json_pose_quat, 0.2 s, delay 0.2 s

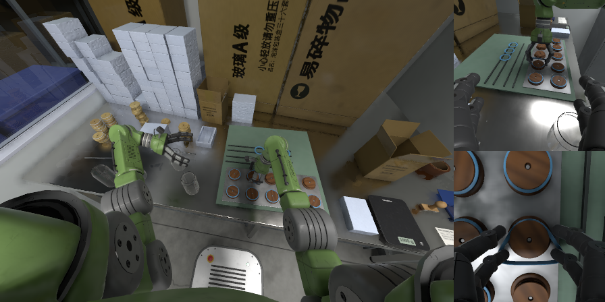R 512 -81 803, 0 21 -98, 100 1 0, 60, tips 19 -38 147, 18 38 147, -18 38 147, -18 -37 147. L 505 240 978, 15 -90 -40, -99 -17 0, 126, tips 19 73 146, 18 -73 147, -18 -73 147, -18 73 147. Base. Camera 108 12 1510, 61 8 -79, 13 -99 0
{"right": {"position": [0.512, -0.081, 0.803], "rotation": [0.074, -0.701, -0.706, -0.074], "gripper": 0.060, "thumb": [0.019, -0.038, 0.147], "index": [0.018, 0.038, 0.147], "middle": [-0.018, 0.038, 0.147], "ring": [-0.018, -0.037, 0.147]}, "left": {"position": [0.505, 0.240, 0.978], "rotation": [0.351, 0.639, -0.542, 0.418], "gripper": 0.126, "thumb": [0.019, 0.073, 0.146], "index": [0.018, -0.073, 0.147], "middle": [-0.018, -0.073, 0.147], "ring": [-0.018, 0.073, 0.147]}, "base": [0.000, 0.000, 0.000]}

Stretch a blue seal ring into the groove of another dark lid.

{"right": {"position": [0.512, -0.097, 0.811], "rotation": [0.111, -0.696, -0.700, -0.113], "gripper": 0.059, "middle": [-0.018, 0.044, 0.147], "ring": [-0.018, -0.044, 0.147]}, "left": {"thumb": [0.019, 0.073, 0.147]}}
